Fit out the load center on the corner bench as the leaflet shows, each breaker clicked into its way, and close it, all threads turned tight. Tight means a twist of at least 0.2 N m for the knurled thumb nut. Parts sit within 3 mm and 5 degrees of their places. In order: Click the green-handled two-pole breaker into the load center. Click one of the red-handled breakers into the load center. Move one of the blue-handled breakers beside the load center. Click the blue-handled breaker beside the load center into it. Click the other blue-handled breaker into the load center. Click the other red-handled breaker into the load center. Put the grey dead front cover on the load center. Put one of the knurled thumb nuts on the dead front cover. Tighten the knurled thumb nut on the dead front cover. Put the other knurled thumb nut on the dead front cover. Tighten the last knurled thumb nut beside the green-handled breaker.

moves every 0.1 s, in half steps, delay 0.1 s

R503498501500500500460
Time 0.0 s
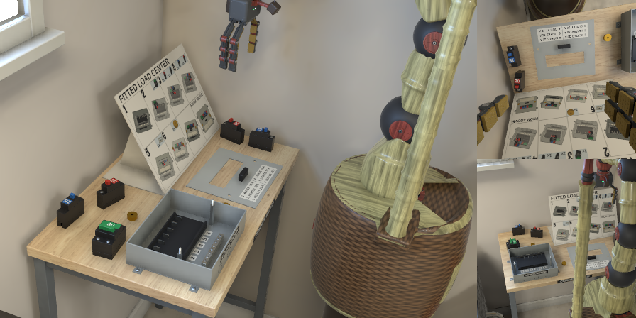C532 R513655623500600500456500410132e600553577

R498502492500500500460
R490508481500500500460
R473520458500498500500
R455532436500496500500
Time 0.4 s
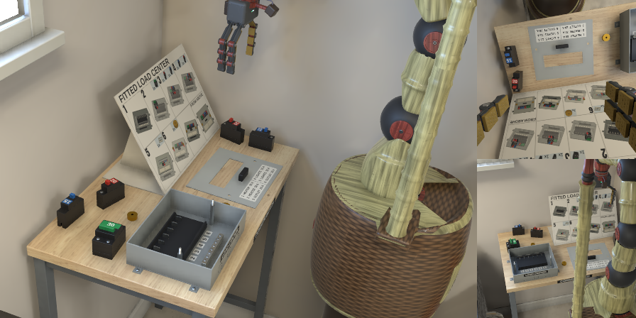C532 R511656621500600500456500410130e600554577

R439544415498494501460
R432552402498494501460
R429554397499496503460
R429554395499496503460
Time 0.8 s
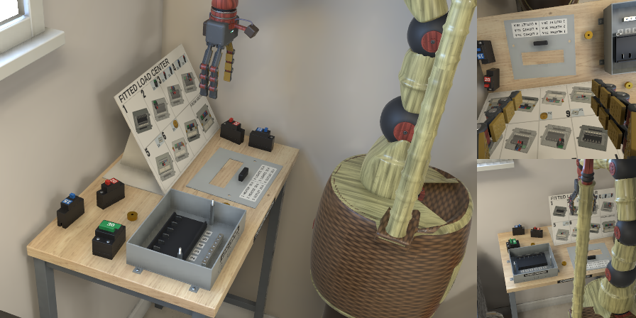C532 R498666603501600500459501409097e591556576

R429552395499494503463
R429554397498494501500
R429554397496494502500
R428554398497496504500
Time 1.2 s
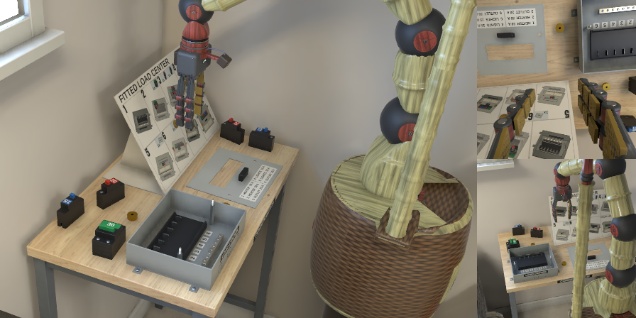C532 R482678581501600501462501407060e576560573

R428554398499496503500
R429552397499494503500
R429554397
R428552398497494504500
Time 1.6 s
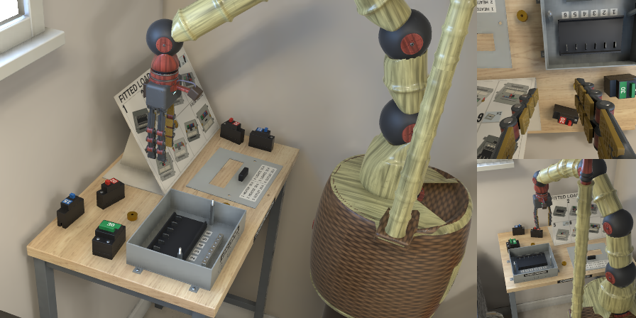C532 R467689560501600501466502406055e560568566

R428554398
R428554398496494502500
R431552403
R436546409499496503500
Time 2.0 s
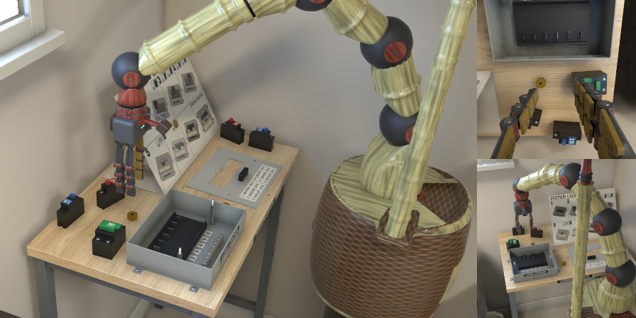C532 R451701539501600501469501405055e544581556

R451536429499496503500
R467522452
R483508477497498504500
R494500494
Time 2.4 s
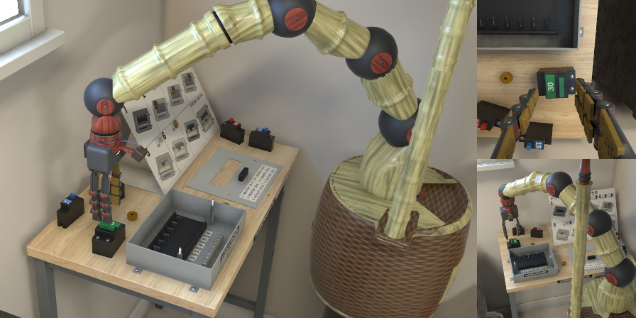C532 R442709525501600501471501404055e533592548

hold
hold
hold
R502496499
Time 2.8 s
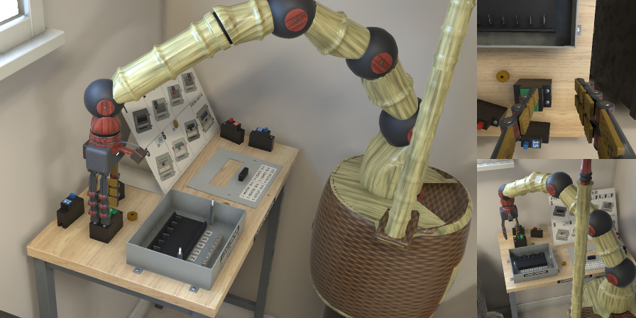C532 R441709525500600500472500404055e533593548

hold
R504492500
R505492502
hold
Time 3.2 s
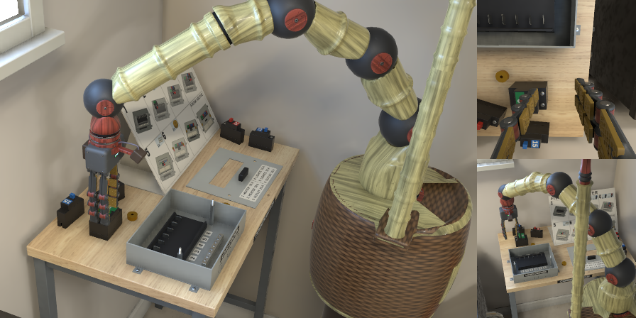C532 R441709525500600500472500404055e533593548

hold
hold
R500496516
R495496534500502500500
R487496561500504500500
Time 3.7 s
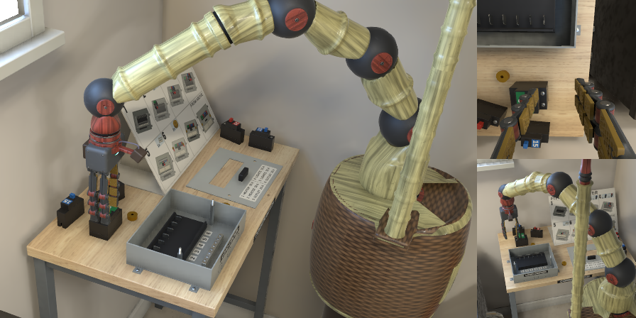C532 R441709525500600500472500404055e533593548

R483496575500504500500
R485496569
R491498548500502500500
R498496522
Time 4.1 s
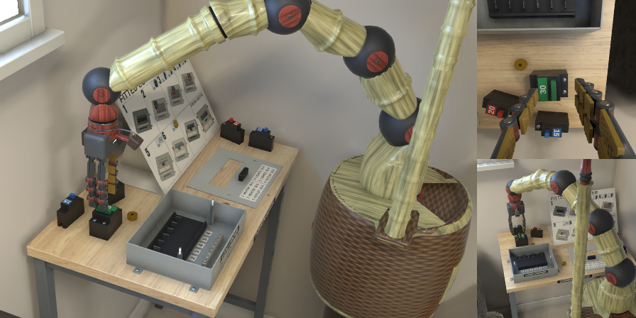C532 R438709539500600500469500405055e531593555

hold
hold
R503496501
hold
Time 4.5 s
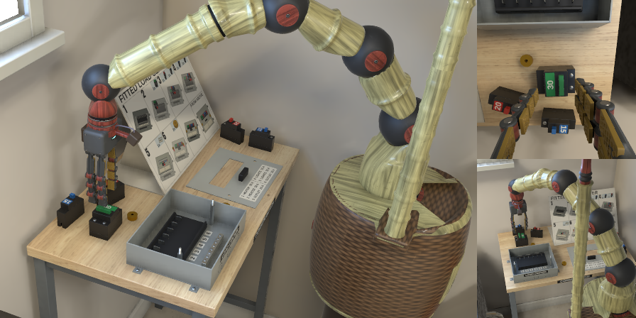C532 R437709541500600500469500405055e531594556

hold
R504496503
R505496504
hold
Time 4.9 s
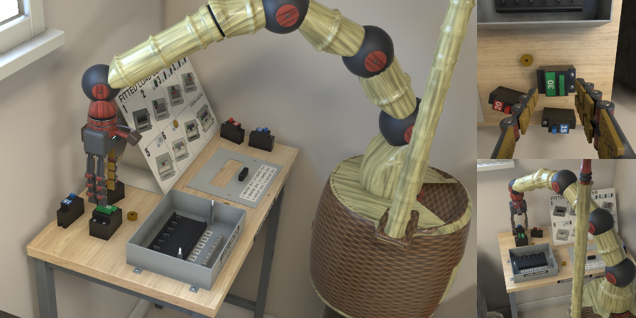C532 R437709542500600500469500405055e531594556

hold
hold
R504512498
R504528498
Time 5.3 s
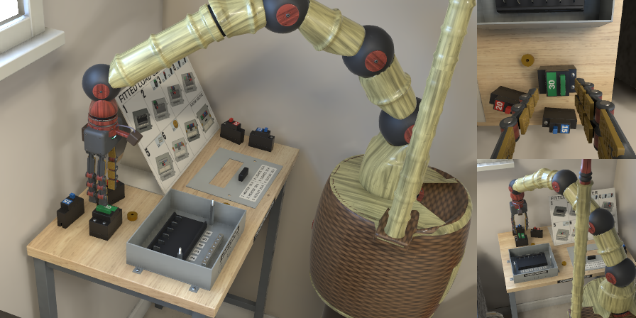C532 R437709542500600500469500405055e531594556

R504546498
R503552501
R504548500
R505532502
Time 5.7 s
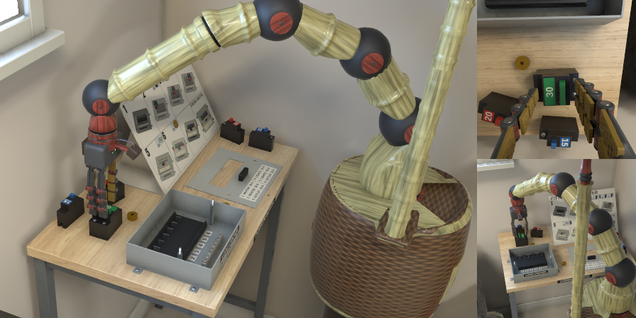C532 R437719542501600500469500405055e528598556

R503510501
hold
hold
hold
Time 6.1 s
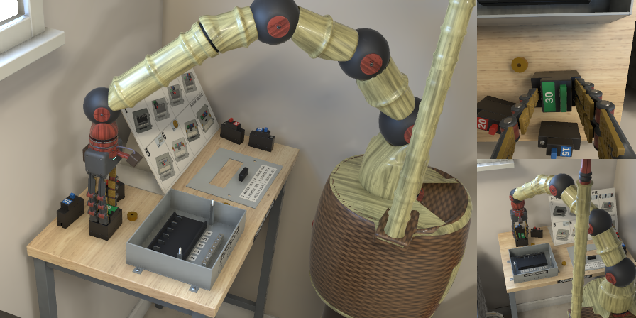C532 R437722542500600500469500405055e527600555

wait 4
R504496498
hold
R503496501
hold
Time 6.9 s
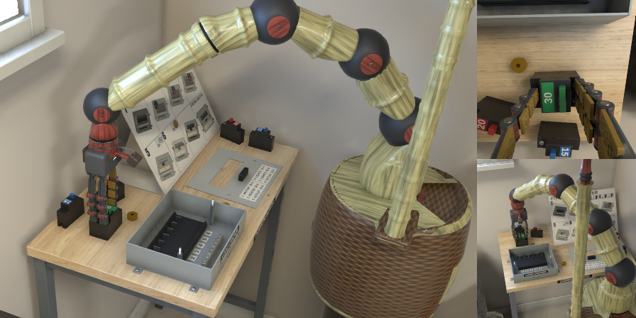C532 R437722541500600500469500405055e527600555

R504496503500500500460
R503496501500500500460
R503496501500500500460
hold
hold
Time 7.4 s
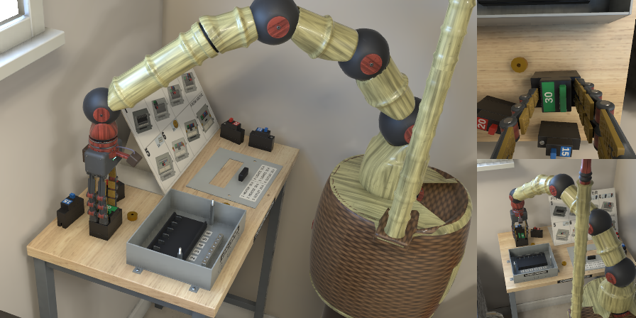C532 R437722541500600500469500405054e527600555

R503496501500500500460
R503496501500500500490
R503496501498500501490
R503496501498500501490
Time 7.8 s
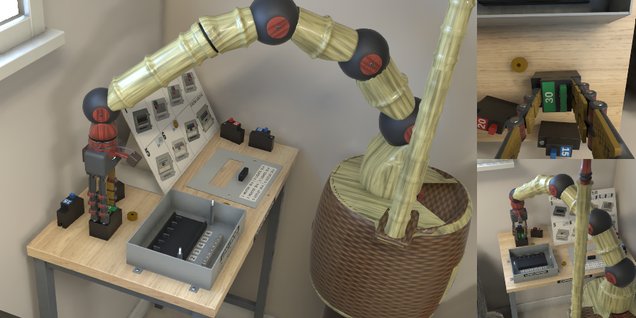C532 R437722541500600500469500405044e527600555

hold
R503496501
hold
R503486501
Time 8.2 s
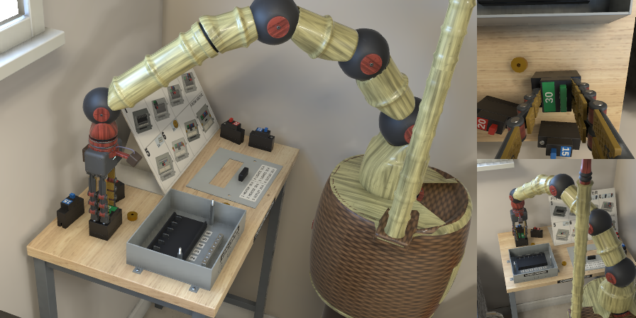C532 R437722541500600500469500405043e527600555

R503472501500498500500
R508442498501476502500
R519412492501442502500
R538396482500412500500
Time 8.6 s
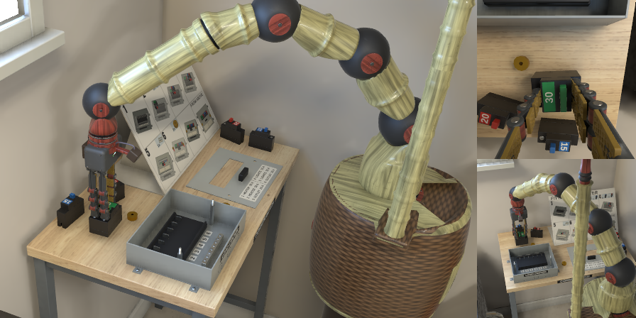C532 R437718541500600500475500403043e529597555

R565408470500396500500
R592436456500390500500
R613464444501392497500
R623482441501398497500
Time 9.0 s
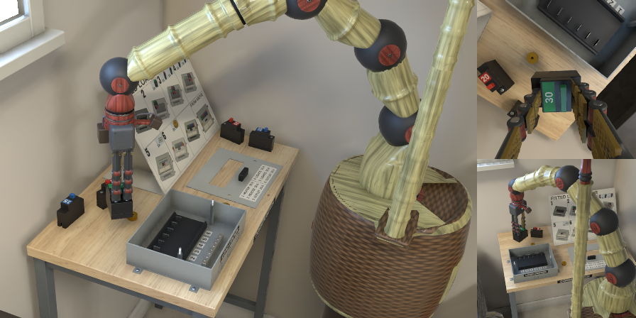C532 R449701535498600500543501410043e542583554

R618494444501408497500
R598496455499426498500
R567496469499448498500
R537496485499472498500
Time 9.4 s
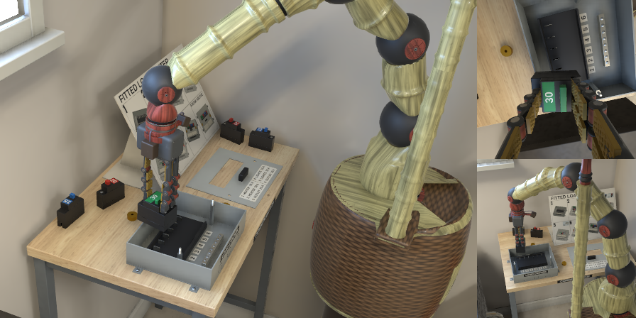C532 R472699524499600500589501454043e557573550

R515496494499488498500
hold
R503496501
hold
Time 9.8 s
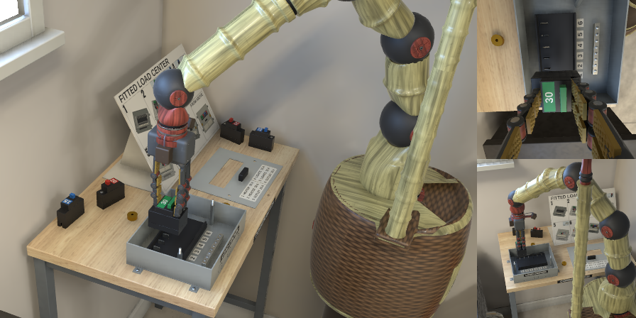C532 R476699522500600500594500466043e560572550

hold
R508508502
R511526503500498500500
R509548504
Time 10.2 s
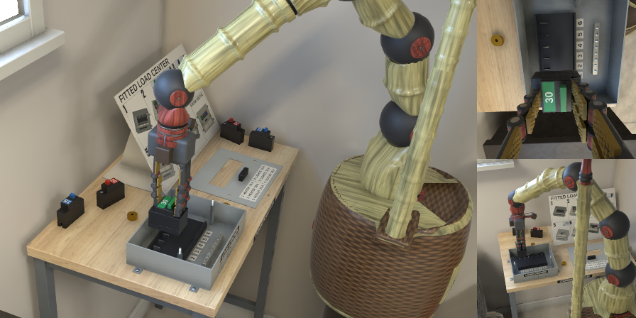C532 R477700522500600500594500466043e560572550

R506560503
R504560503
R503548501
R505532502
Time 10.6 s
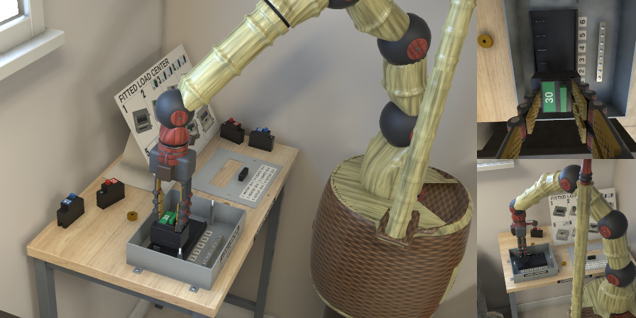C532 R478712522500600500594500467043e555576548

R505520502
R505516502
R505518502
R508518502
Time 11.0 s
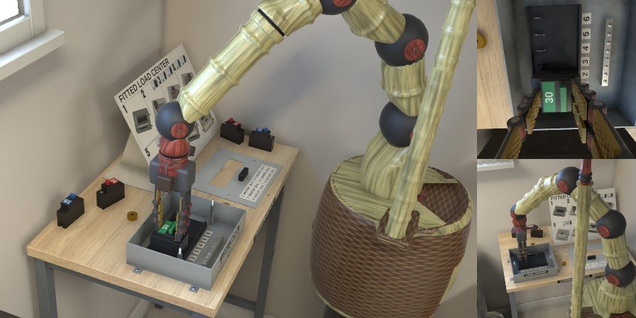C532 R478718522499600500594501467043e552579547

R508524502
hold
R508522502
R505510502
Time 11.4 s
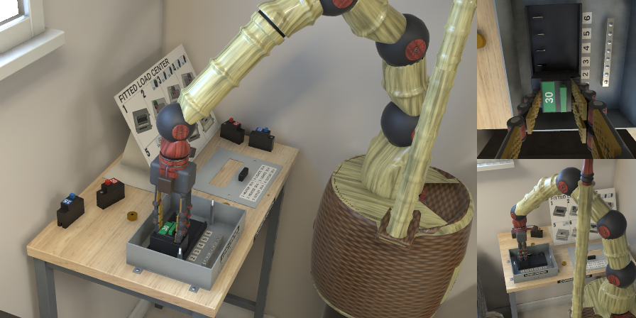C532 R478718522499600500594501467043e551580547

R505498502
R505496502
hold
hold
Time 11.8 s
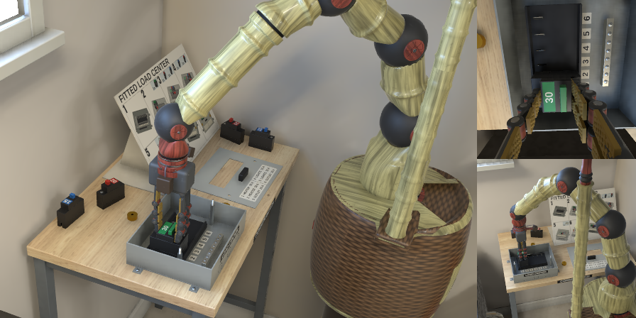C532 R477718522500600500594500467043e552579547

R508502502
R508508502
R508516502
R508522502
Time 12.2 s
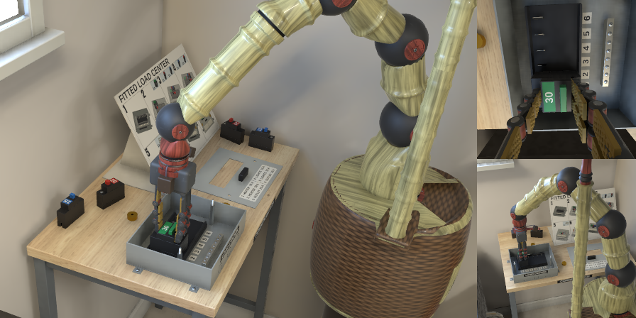C532 R478718522499600500594501467043e552579547

R508528502
R508534502
hold
hold
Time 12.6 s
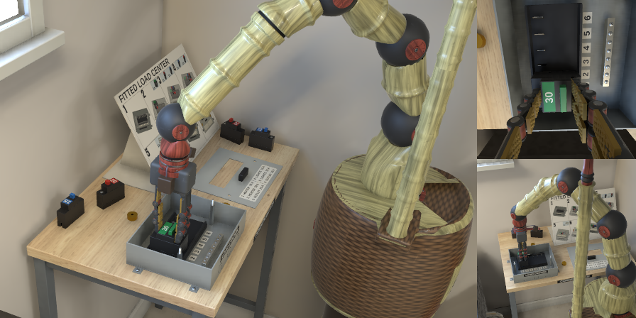C532 R477718522499600500594501467043e551580547

hold
R508514502
R508498502
R508494502
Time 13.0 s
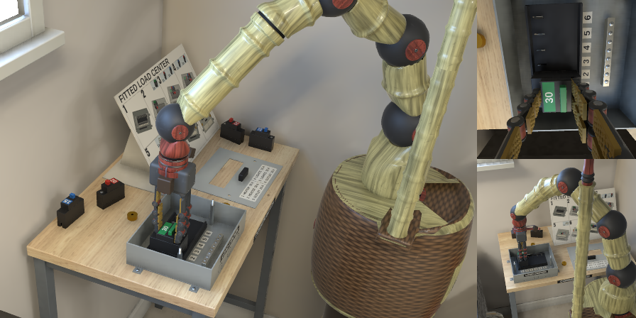C532 R477718522499600500594501467043e551580547

hold
hold
hold
R505494502500500500500
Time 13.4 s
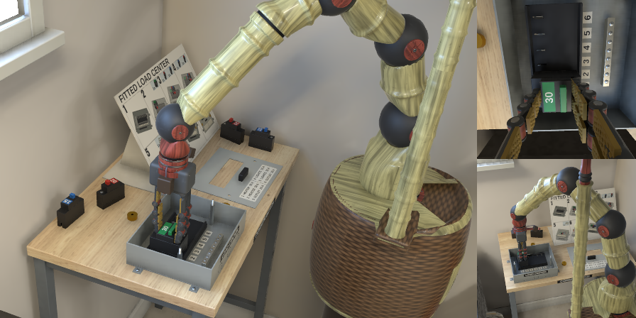C532 R477718522499600500594501467043e552579547

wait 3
R505494502500500500512
hold
R505494502501500497500
hold
hold
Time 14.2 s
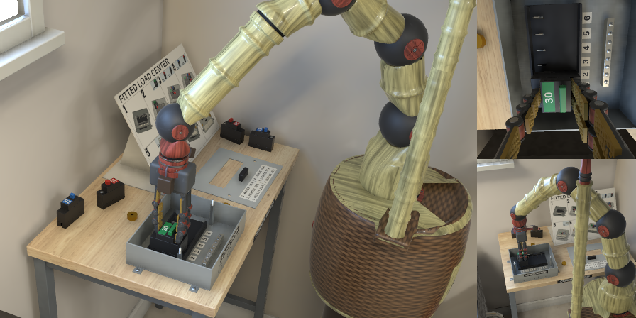C532 R478718522500600500594500467048e552579547

hold
hold
R503486501
R504470503
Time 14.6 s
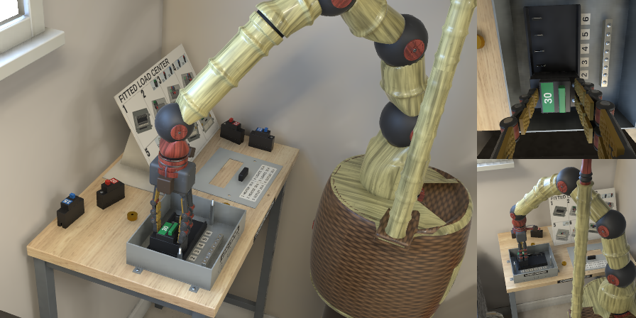C532 R478718522500600500594500467055e552579547

R500444504500516500500
R495424512500538500500
R471430536501564502500
R446458565500584500500
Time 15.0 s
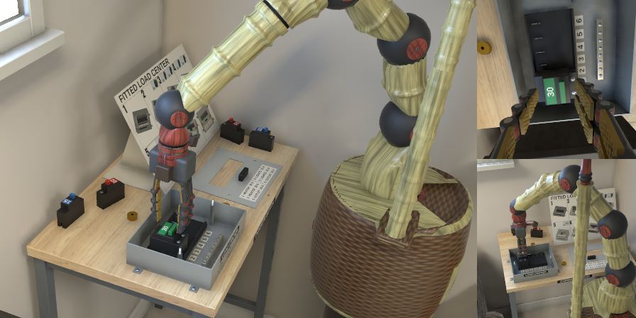C532 R477709523500600500590500456055e556575549

R426484587500594500500
R420496597500596500500
R420498597500594500500
R422494596501592502500
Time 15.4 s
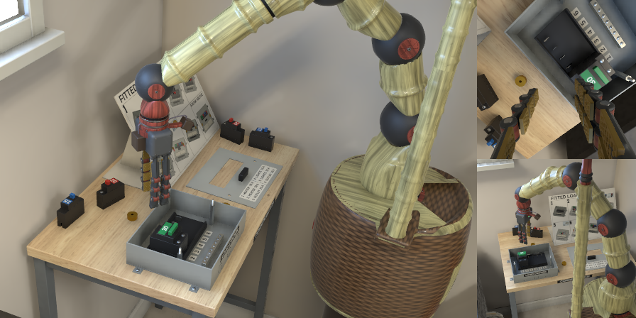C532 R463704539500600500546500411055e550577556

R422494596501592502500
R422496596501592502500
R431506587501588502500
R441516572503580501500
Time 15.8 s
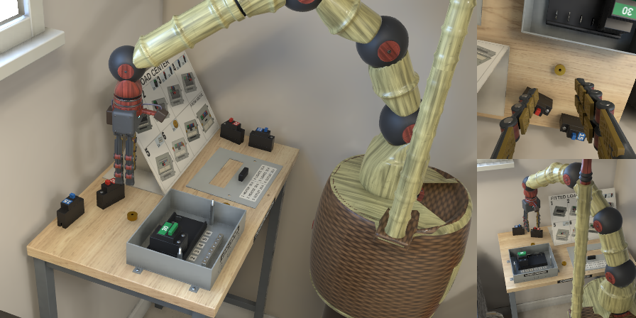C532 R447703558500600499481499402055e539585564

R465522546503560501500
R486522521501540502500
R500512504502520504500
hold
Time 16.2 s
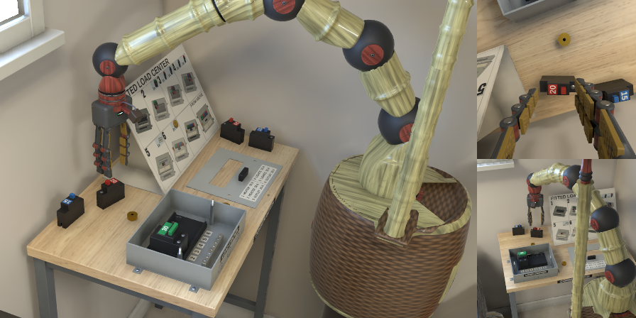C532 R437708569501600500440500420055e532592569

R504496500501500502500
R503498501
hold
hold
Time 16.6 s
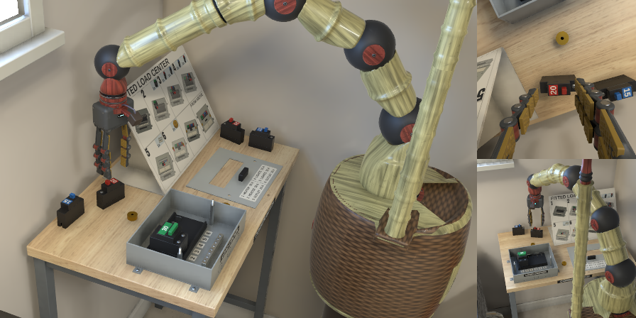C532 R438709569500600500437500422055e532592569

R502510499
R501526497
R501548497500498500500
R499554498
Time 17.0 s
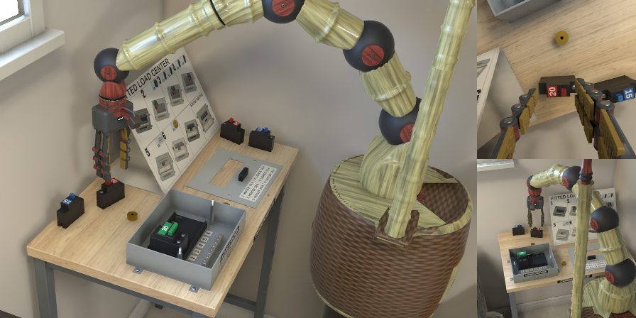C532 R437712569500600500438500422055e531594569

R502548499
R503532501
R504512503
R505502502
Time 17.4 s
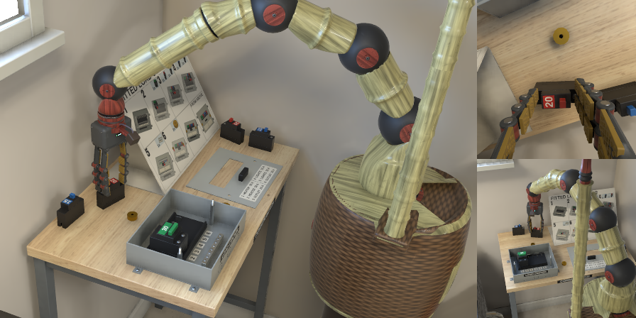C532 R436722568500600500438500421055e527599569

hold
hold
R503496501500500500460
R503496501500500500460
R503494501500500500460
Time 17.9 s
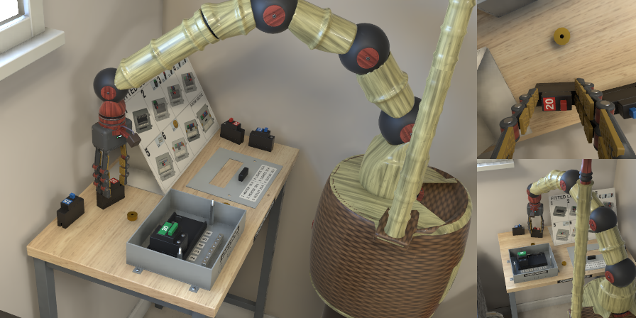C532 R437723568500600500438500421055e527599569

hold
hold
R503496501498500501460
R503496501498500501460
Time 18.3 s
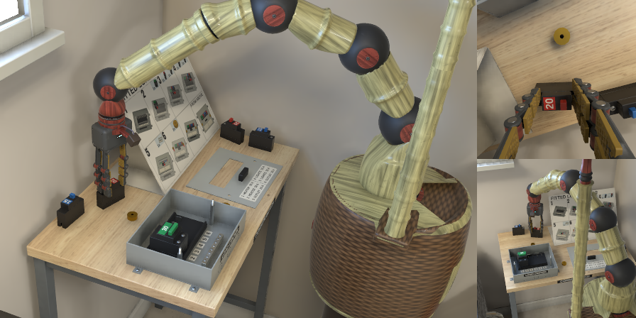C532 R437722568500600500438500421044e527599569

R503498501500500500490
R503498501500500500490
R503498501500500500490
hold
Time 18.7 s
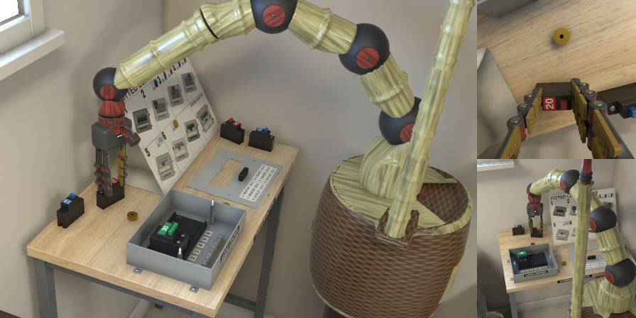C532 R437722568500600500438500421043e527599569

hold
R503494501
R503480501500498500500
R504460500500490500500
